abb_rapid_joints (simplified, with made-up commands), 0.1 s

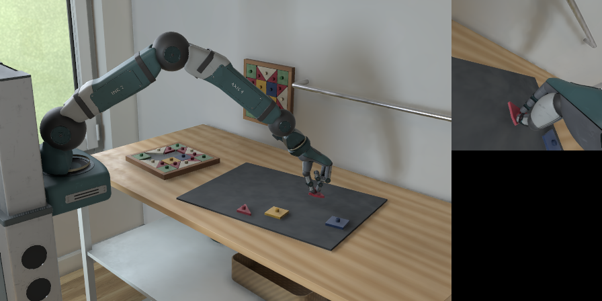R joints 31 50 81 12 0, 662 -340 56, 0 -1 -100, 86 -50 0, 0, tips 15 36 124, 16 54 126, 7 43 68. Torso joints 572. Base. Camera -488 -1322 710, 60 73 -34, 77 -64 0
MoveAbsJ [30.7,49.7,80.8,12.3,-0.5], v10, fine, tool0;
g_MoveTo 0.0;
Set_thumb [15.2,35.6,124.3];
Set_index [16.2,53.8,126.1];
Set_middle [6.5,43.3,68.4];
Set_torso [572.3];
Set_base [0.0,0.0,0.0];

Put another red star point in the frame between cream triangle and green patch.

MoveAbsJ [26.6,42.5,91.8,8.8,-1.8], v500, fine, tool0;
Set_thumb [15.8,39.1,123.1];
Set_index [16.6,50.0,125.0];
Set_middle [6.5,43.3,68.3];
